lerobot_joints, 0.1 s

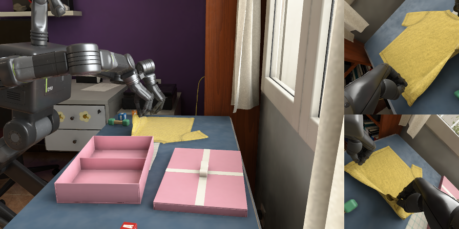R joints 109 10 -100 102 -105 72 -98, 441 84 107, -24 -1 -97, 93 27 -24, 0, tips 14 43 124, 22 52 126, 2 49 125, -12 47 122, -27 49 109. L joints 52 61 -40 118 64 -92 42, 434 287 55, -35 -2 -94, -94 4 35, 0, tips 12 -46 122, 23 -50 126, 2 -51 127, -12 -51 122, -27 -53 109. Torso joints 184. Base. Camera 853 -1152 469, -21 94 -28, 98 21 -1
{"right_j1.pos": 109.2, "right_j2.pos": 9.6, "right_j3.pos": -99.7, "right_j4.pos": 101.9, "right_j5.pos": -104.7, "right_j6.pos": 72.0, "right_j7.pos": -98.5, "right_grip.pos": 0, "right_thumb_x.pos": 14.2, "right_thumb_y.pos": 43.3, "right_thumb_z.pos": 124.1, "right_index_x.pos": 21.9, "right_index_y.pos": 52.4, "right_index_z.pos": 126.3, "right_middle_x.pos": 2.1, "right_middle_y.pos": 49.0, "right_middle_z.pos": 124.5, "right_ring_x.pos": -12.4, "right_ring_y.pos": 47.2, "right_ring_z.pos": 122.0, "right_little_x.pos": -27.3, "right_little_y.pos": 48.7, "right_little_z.pos": 109.3, "left_j1.pos": 51.8, "left_j2.pos": 60.8, "left_j3.pos": -39.7, "left_j4.pos": 118.1, "left_j5.pos": 63.7, "left_j6.pos": -92.1, "left_j7.pos": 42.3, "left_grip.pos": 0, "left_thumb_x.pos": 12.2, "left_thumb_y.pos": -45.6, "left_thumb_z.pos": 121.7, "left_index_x.pos": 23.0, "left_index_y.pos": -49.6, "left_index_z.pos": 125.5, "left_middle_x.pos": 2.1, "left_middle_y.pos": -51.2, "left_middle_z.pos": 126.6, "left_ring_x.pos": -12.5, "left_ring_y.pos": -50.8, "left_ring_z.pos": 122.0, "left_little_x.pos": -27.3, "left_little_y.pos": -52.9, "left_little_z.pos": 109.3, "t1.pos": 184.4, "forward.pos": 0.0, "left.pos": 0.0, "turn_left.pos": 0.0}

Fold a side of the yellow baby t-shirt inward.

{"right_j1.pos": 109.2, "right_j2.pos": 9.6, "right_j3.pos": -99.7, "right_j4.pos": 101.9, "right_j5.pos": -104.7, "right_j6.pos": 72.0, "right_j7.pos": -98.4, "right_grip.pos": 0, "right_thumb_x.pos": 21.2, "right_thumb_y.pos": 83.0, "right_thumb_z.pos": 99.6, "right_index_x.pos": 18.3, "right_index_y.pos": 25.9, "right_index_z.pos": 113.1, "right_middle_x.pos": 4.9, "right_middle_y.pos": 39.2, "right_middle_z.pos": 118.8, "right_ring_x.pos": -12.4, "right_ring_y.pos": 47.2, "right_ring_z.pos": 122.1, "right_little_x.pos": -27.1, "right_little_y.pos": 49.5, "right_little_z.pos": 109.3, "left_j1.pos": 51.8, "left_j2.pos": 60.9, "left_j3.pos": -39.7, "left_j4.pos": 118.2, "left_j5.pos": 63.7, "left_j6.pos": -92.0, "left_j7.pos": 42.3, "left_grip.pos": 0, "left_thumb_x.pos": 13.2, "left_thumb_y.pos": -45.6, "left_thumb_z.pos": 121.7, "left_index_x.pos": 23.1, "left_index_y.pos": -50.8, "left_index_z.pos": 126.0, "left_middle_x.pos": 2.1, "left_middle_y.pos": -51.3, "left_middle_z.pos": 125.6, "left_ring_x.pos": -12.5, "left_ring_y.pos": -50.8, "left_ring_z.pos": 122.0, "left_little_x.pos": -27.1, "left_little_y.pos": -53.1, "left_little_z.pos": 109.3, "t1.pos": 184.4, "forward.pos": 0.0, "left.pos": 0.0, "turn_left.pos": 0.0}
